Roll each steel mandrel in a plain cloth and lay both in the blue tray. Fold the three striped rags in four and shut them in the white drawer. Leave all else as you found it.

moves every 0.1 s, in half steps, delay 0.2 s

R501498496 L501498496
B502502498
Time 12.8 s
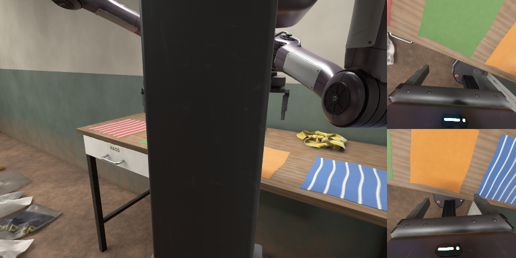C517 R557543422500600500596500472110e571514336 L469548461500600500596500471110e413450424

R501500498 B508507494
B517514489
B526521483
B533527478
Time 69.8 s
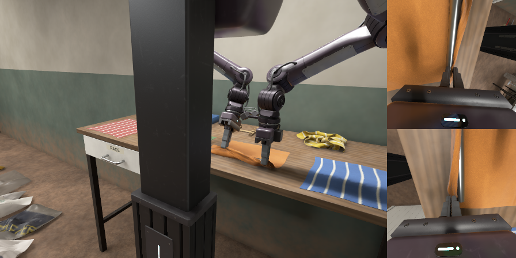C517 R563582423498600495556505583002e621475393 L532580452474588461451453426007e490477487

R510494506480500512500
R510496506480500513500
R510496506480500513500
R510498506480500513500
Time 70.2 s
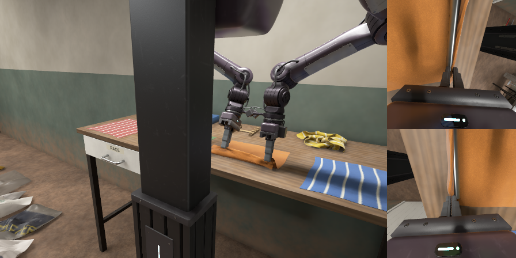C517 R566581425489598482555520581002e621474396 L532580452474588461451453426007e490477487

R508498507482500514500 L499500502e510492502
R510498508482500512500 L502500505e514486503
R512500509486500507500 L505498509e516488502
R511502511491500505500 L507498514e517488500
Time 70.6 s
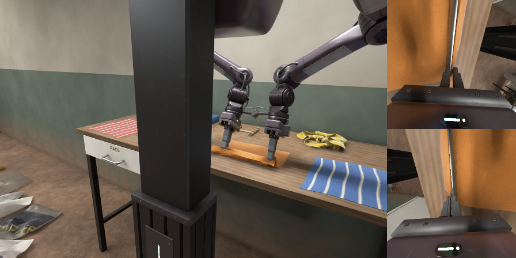C517 R568581427479592468552538577002e618475400 L532581452474588461451453426007e491476487

R511502511494500504500 L509500516
R511502511495500502500 L509500514
R510504508 L508502512
R507506509498500499500 L506504513
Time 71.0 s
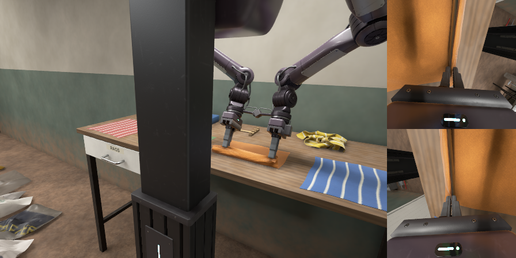C517 R571581430475589462550546574002e615475404 L534581455474588461451453426007e494474487

R507506509 L506508513
R508506507 L505508510
R507506505 L503506508
R504504501 L502502505
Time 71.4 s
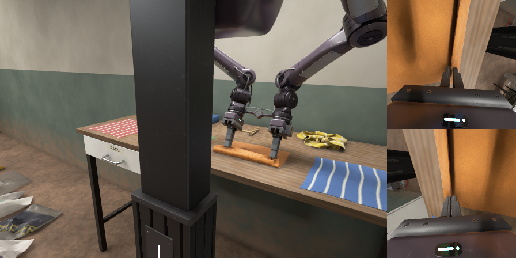C517 R573582433474588461550547573002e613475406 L536582458474588461451453426007e497475486

L499500502
hold
hold
R500500500500498500506 L498500499500500500505
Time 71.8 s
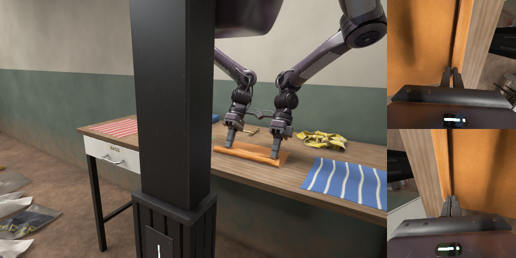C517 R574583433474588461550547573002e612476407 L537583459474588461451453426007e497475485

R502500501500498500510 L497500501500500500508
R502498501 L499500502
R502498501500500500512 L501500503501500498511
R500498504501500503500 L502498501501502498500
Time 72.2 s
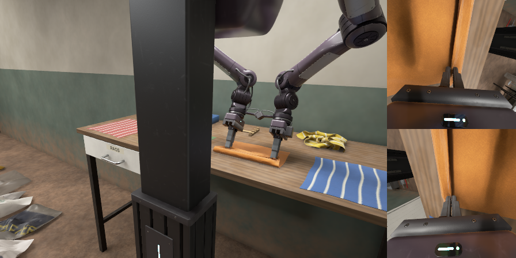C517 R574583434475588461549547573012e612476407 L537583460474588461451453426008e498475485

R500498504 L501498503
R500498504 L501498503
R502496505 L501498503
R504494506501498498500 L503494503
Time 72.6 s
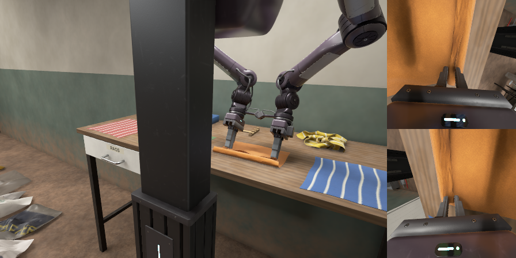C517 R575583435473588461549547573014e611476408 L537583461474589461450454427018e498475485

R504492506503500497500 L503492503503500499500
R502486505506500496500 L502486505506500496500
R503480508509500493500 L502480505509500493500
R503478510512500492500 L504476506512500492500
